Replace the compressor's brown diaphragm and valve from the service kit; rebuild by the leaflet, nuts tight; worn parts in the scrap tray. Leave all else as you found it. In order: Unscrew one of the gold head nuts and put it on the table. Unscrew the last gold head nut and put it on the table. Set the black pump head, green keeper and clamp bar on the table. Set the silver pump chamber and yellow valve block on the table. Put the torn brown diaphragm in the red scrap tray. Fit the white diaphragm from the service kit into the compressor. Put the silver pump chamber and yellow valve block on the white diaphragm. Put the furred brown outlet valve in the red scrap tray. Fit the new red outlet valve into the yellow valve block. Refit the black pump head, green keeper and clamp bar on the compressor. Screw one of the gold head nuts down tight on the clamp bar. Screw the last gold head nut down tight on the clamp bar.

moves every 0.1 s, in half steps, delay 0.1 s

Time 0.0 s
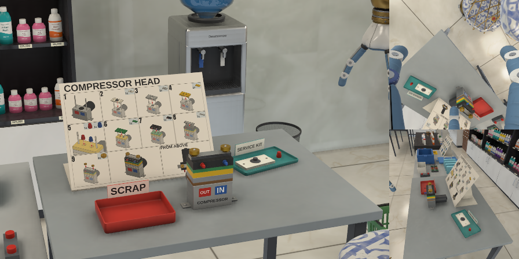C521 R606611613499600500421499439142t500418647i571541647m429541647e617544532

hold
B503500499
B510499496
B519498492
B529497489
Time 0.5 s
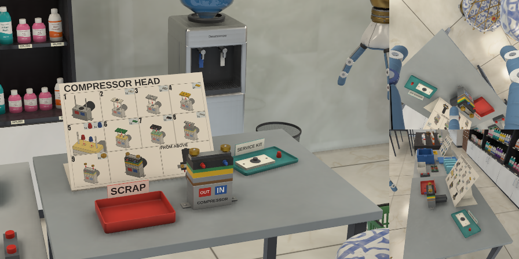C521 R606610615499600500421499439142t500418647i571541647m429541647e616544534

B536497486
B541496484
B543496483
B543496484
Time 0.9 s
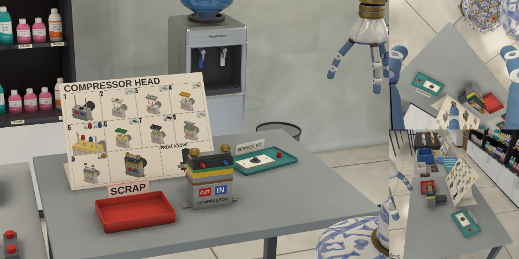C521 R602611629499600500418499443142t500418647i571541647m429541647e610544546

B540496485
B535496487
B527497489
B518498493
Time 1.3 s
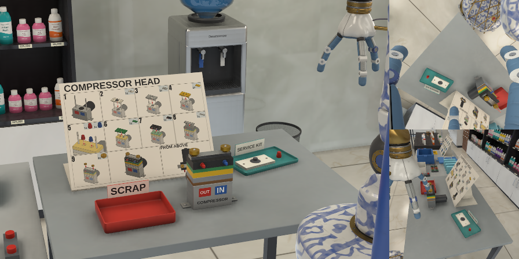C521 R598611644499600500416499446142t500418647i571541647m429541647e603544561

hold
hold
hold
hold
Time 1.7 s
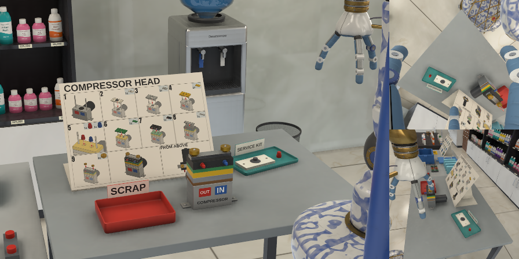C521 R598611646499600500415499447142t500418647i571541647m429541647e601544565

hold
R488500498500520500500t500505500i495497500m505497500
R472500496500544500500t500511500i491495500m509495500
R452500494500572500500t500512500i490494500m510494500
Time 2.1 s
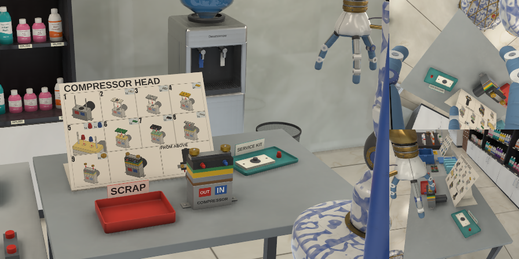C521 R596611646499600500411499455141t500421647i568539647m432539647e601544565

R438498492500594500500t500510499i491495499m509495499
R431498492500606500500t500507500i491495500m509495500
R429500493500610500500t500505500i490495500m510495500
R429500493501610502500t500505500i490494500m510494500
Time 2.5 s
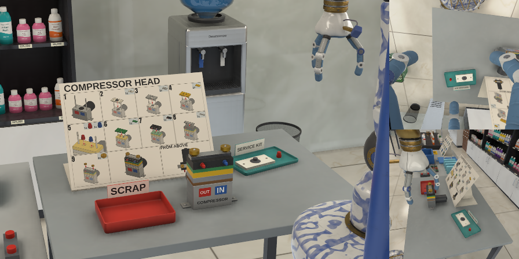C521 R583610645500600500402500521115t500434647i556532647m444532647e600544565

R430500491501610502500t500506500i490494500m510494500
R430500491499610502500t500507500i490494500m510494500
R430500491499610502500t500508500i490494500m510494500
R428502491501610502500t500508500i490494500m510494500
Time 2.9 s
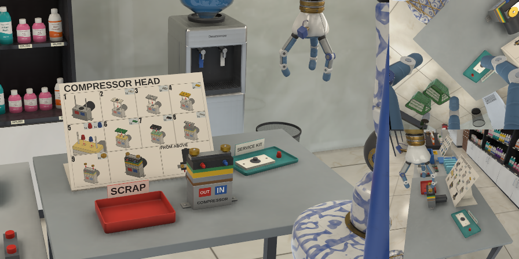C521 R568611643500600500447500585092t500441647i544526647m456526647e597544566

R430506491501610502500t500509500i490494500m510494500
R430524491499610502500t500509500i490494500m510494500
R429546493499610502500t500509500i489494500m511494500
R430570491502610501500t500511500i489494500m511494500
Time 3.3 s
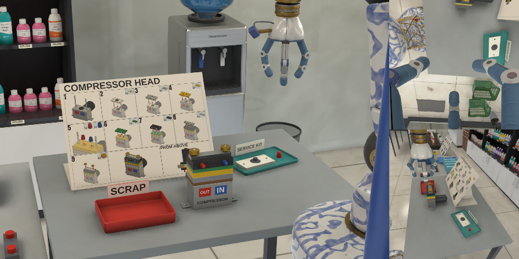C521 R553614641500600500523500597067t500452647i533519647m467519647e592545569

R430586491502610501500t500512500i490495500m510494500
R428594491501610502500t500512500i495497500m505497500
R430596491501610502500t500512500i496498500m503498500e439518515
R430590491501610502500t500504499i498498499m502499499
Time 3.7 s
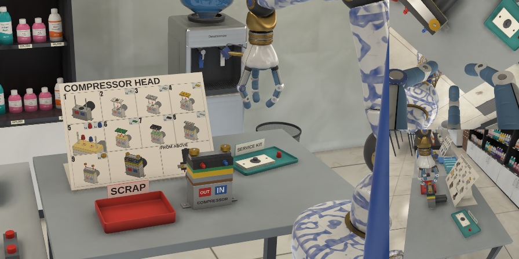C521 R537635639501600499591500542041t500467647i523513647m477513647e579549574

R430580491501608502500t500509497i486492494m514492494
R431556492501606502500t500502500i499500500m501500500
R436532491504600501500t500503501i502501501
R452514492502574501500t500501502
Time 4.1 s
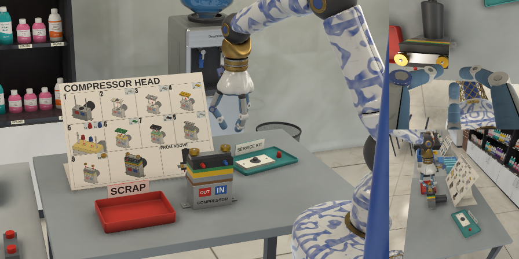C521 R523647637501600500595499468030t500473646i518511646m482511646e566554576

R470504495501548502500t500507498i493495497m507495497
R487500500501522502500t500502500i501501500m499500500
hold
R500500500500500500500
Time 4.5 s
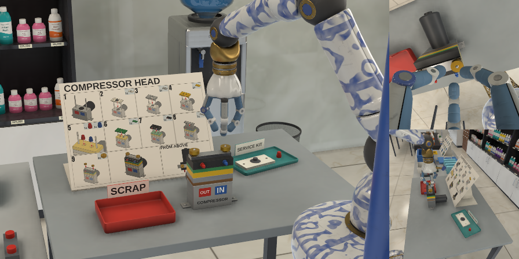C521 R518648637500600500586500448029t500476646i519511646m481511646e563555575

Rm497502501
R502500499
R503510497
R506522495
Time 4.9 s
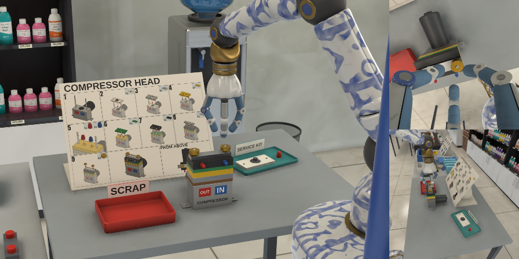C521 R519648637500600500585500448033t500475647i521512646m479512646e563555575

R506540495
R507550496
R505542497
R502528499
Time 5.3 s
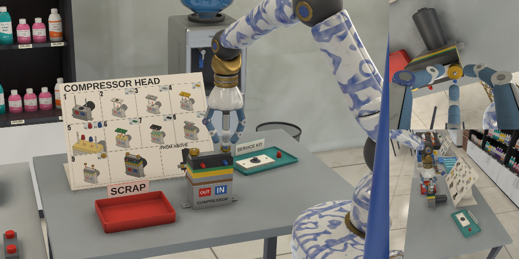C521 R520656636500600500586500448033t500475647i521513646m479512647e562556576

R501514498
R500504500
hold
hold
hold
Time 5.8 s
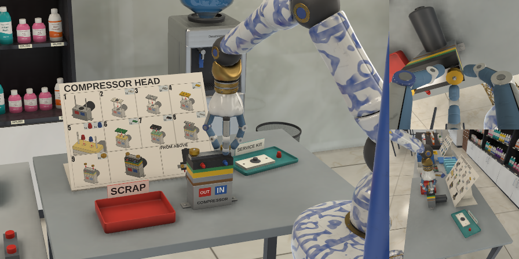C521 R520659636500600500585500448033t500475647i521513646m479512647e560557576

Rt500503500i499499500m502499500
R502498501t500505500i497498500m504498500
Rt500505500
Rt500505500i497498500m504498500
R500500500500498500500t500501500i496498500m504497500
R500500500500488500500t500500499i496498500
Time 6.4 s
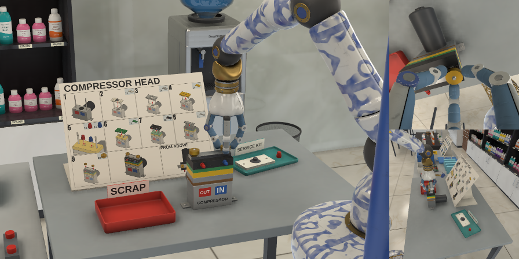C521 R520659636500600500585500448026t500479647i518511646m482510647e561557576

R500500500500448500500t500502499i499499500m501499500
R500500500498408499500t500508497i494496497m507497496
R501500502498386499500t500513495i488492493m513494493
R501498502500382500500t500514494i484490490m517492490
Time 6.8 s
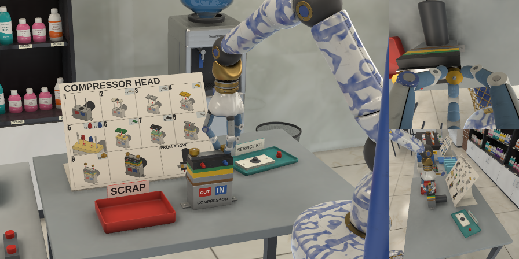C521 R520659635500600500598500481022t500481646i517511647m483508647e562557578

R501498502500380500500t500512495i485490491
R499498502500380500500
R499498502500380500500m517494492
R499498502500382500500
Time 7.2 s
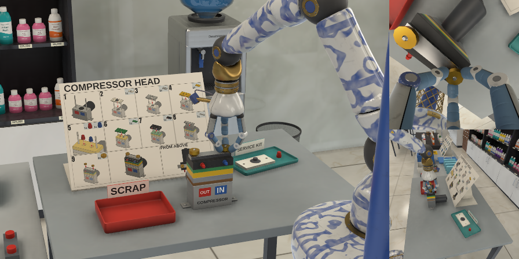C521 R520659635500600500578500562020t500483646i515511646m484507646e566556581

R499498502500382500500i487489492m517495492
R499498502500380500500
R499498502500380500500
R499498502501390498500
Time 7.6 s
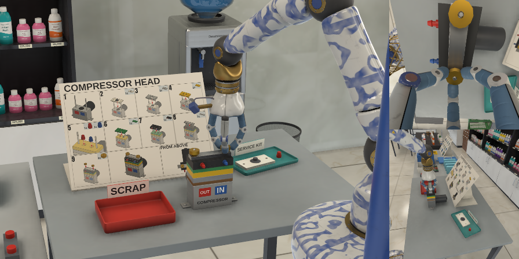C521 R520659636500600500504500600020t500483646i516511646m484507646e569555584

R498498501501428498500
hold
hold
R498498499t500512494i486490492m517496492
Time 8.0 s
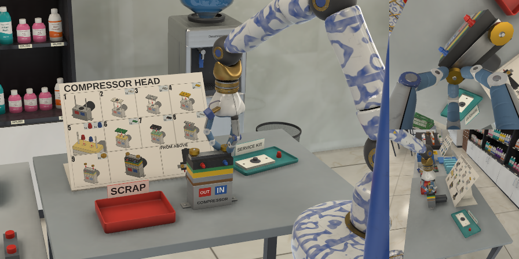C521 R521659636500600500452500588020t500482646i516510646m484507646e571555586

Rt500509496i489493494m513496494
R496498505t500503498i496497498m504499498
R495498511t500499500i501500500m499500500
R491498516t500499500i501501500m499501500
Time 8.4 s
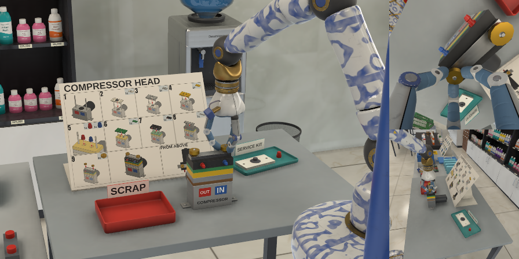C521 R520659636500600500452500588021t500482646i516510646m484507646e571555586

R490500518t500500499i502502500m498502500
R488502519t500502498i503502500m497502500
R489502524t500501498i505503500m494504500
R496502534t500498497i510506500m490507500
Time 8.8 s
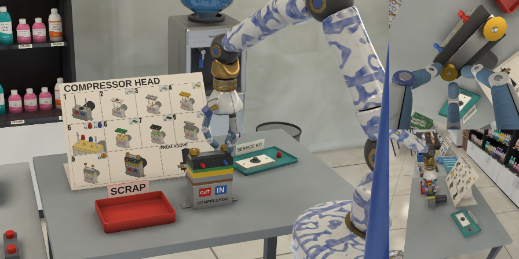C521 R519658638500600500452500588031t500470648i518511646m483509646e569557588

R503502547t500495497i514508501m486509501
R502502551t500496496i515508501m486509501
R491502543i509505500
R480500525i505502500
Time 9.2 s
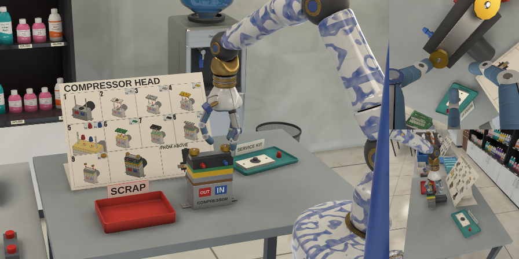C521 R519659646500600500452500588060t500456647i530518647m470517647e568559592

R474500511
R471500491t500501500
R472502475t500500501
R478502462
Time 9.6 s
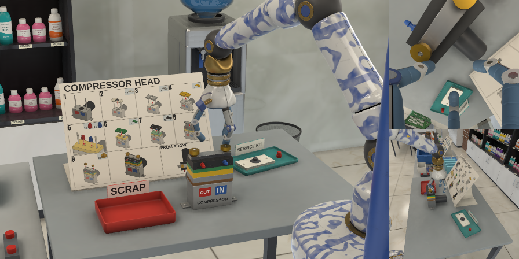C521 R515659650500600500452500588064t500461644i535520646m465520647e565562595

R492500456t500494502
R508502459t500490503
R522502469t500486504
R534502489498500499500t500485504
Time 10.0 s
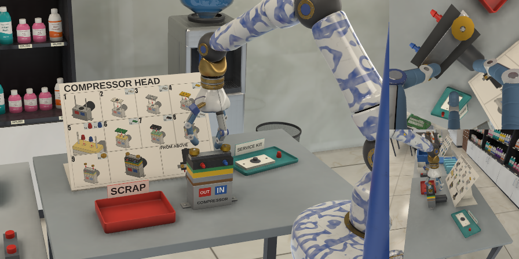C521 R511659642500600501452499588059t500468644i535520647m465520647e565560591

R536500507t500490502
R527500523t500497500
R517500532t500503500
R507500538t500506499
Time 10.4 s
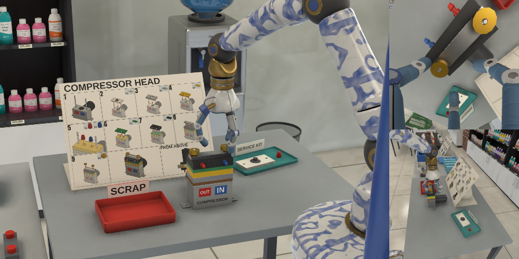C521 R518659642500600500452500588070t500453648i535520647m465520647e568558590

R495500536t500507499
R482500524t500508499
R472500510t500507499
R471500491
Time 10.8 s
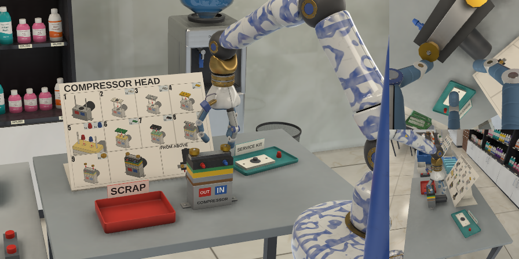C521 R518659649500600500452500588066t500458647i535520647m465520647e567561595

R473500477
R481500465t500498500
R492500458t500494501
R506500458t500490502
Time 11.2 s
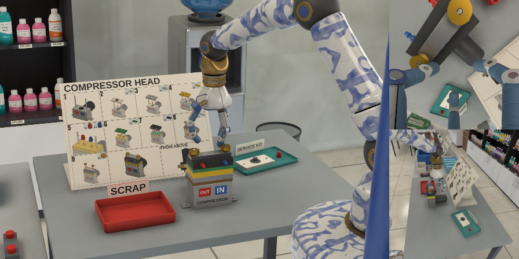C521 R512659645500600500452500588059t500469644i535520647m465520647e565561592

R520500468t500486503
R533502489t500484503
R538502507t500489501
R530500524
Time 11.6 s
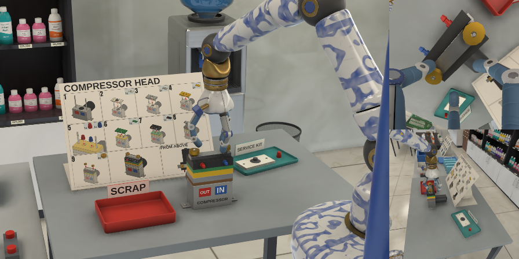C521 R515659640500600500453500588067t500457647i535520647m465520647e567559590

R519498533t500502500
R506500537t500505500
R494500536t500506500
R482500526t500508499
